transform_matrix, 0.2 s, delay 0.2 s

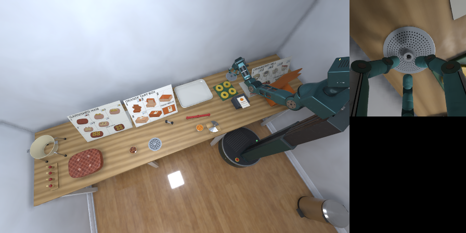R 639 -181 62, 5 -2 -100, -26 96 -3, 31, tips 0 -25 151, 20 12 151, -21 12 151. Base. Camera 205 918 1293, 32 -23 -92, -63 -78 -2
matrix: -0.964 -0.262 0.051 0.639 -0.263 0.965 -0.016 -0.181 -0.045 -0.028 -0.999 0.062; gripper: 0.031; thumb: 0.000 -0.025 0.151; index: 0.020 0.012 0.151; middle: -0.021 0.012 0.151
base: 0.000 0.000 0.000

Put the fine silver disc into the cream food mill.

matrix: -0.965 -0.262 0.003 0.640 -0.262 0.965 0.003 -0.181 -0.004 0.002 -1.000 0.025; gripper: 0.030; thumb: 0.000 -0.023 0.153; index: 0.019 0.011 0.153; middle: -0.020 0.012 0.153
